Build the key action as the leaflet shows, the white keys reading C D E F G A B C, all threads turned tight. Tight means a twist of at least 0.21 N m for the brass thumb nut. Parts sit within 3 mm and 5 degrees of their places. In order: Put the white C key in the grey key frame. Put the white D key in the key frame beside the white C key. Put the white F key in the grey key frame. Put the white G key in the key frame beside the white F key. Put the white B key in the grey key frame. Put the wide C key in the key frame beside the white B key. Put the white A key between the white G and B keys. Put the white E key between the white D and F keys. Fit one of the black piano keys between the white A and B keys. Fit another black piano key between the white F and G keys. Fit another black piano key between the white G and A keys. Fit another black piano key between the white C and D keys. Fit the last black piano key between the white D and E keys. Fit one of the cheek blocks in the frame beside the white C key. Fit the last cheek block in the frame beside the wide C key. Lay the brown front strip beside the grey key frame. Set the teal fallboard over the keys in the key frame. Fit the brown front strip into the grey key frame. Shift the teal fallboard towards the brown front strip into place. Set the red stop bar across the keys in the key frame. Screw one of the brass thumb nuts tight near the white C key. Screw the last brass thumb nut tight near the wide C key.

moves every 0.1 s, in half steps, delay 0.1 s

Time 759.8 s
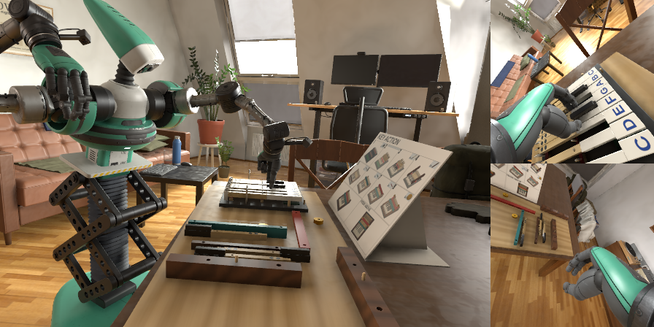C512 R412513419501600500584499446021t515529625i524565626m507565626r490540566l479539560e321512437 L527570521495600505499505400030t515475625i524431625m507430625r490460560l478460554e486500561

Lr500500502l501501504
Lr500500502
Lr500500502
Lt501501500r500500502
hold
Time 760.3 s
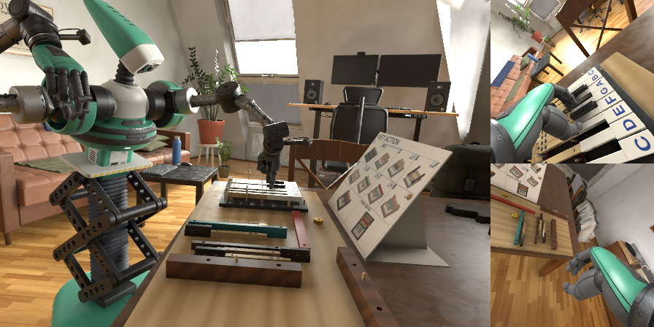C512 R412513419501600500584499446021t515529625i524565626m507565626r490540566l479539560e321512437 L527570521495600505499505400037t515479625i524427625m506427626r490460565l479461560e486500561

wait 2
L500496500
L498486501
L498472501e496478501
L500456500
L500444500
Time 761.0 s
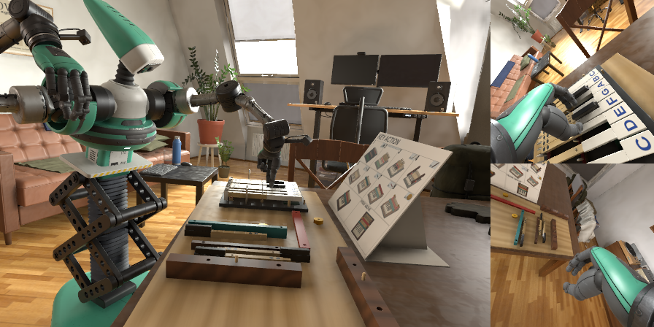C512 R412513419501600500584500446021t515529625i524565626m507565626r490540566l479539560e321512437 L527568522494600505499505400037t515479625i524427625m506427626r490460566l479461560e486498562

L498452501
L501466502
L500484500
L500494500
